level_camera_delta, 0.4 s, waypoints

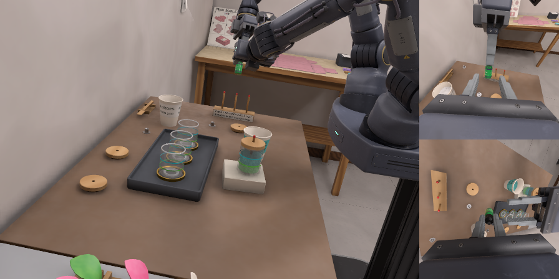R 128 222 1234, -6 88 -48, 16 -46 -87, 18. L 136 224 1166, -14 46 88, 99 11 9, 45. Base. Camera 462, 5 39 92, 99 -12 0

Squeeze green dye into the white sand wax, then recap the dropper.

R500500500500500500492 L498507513
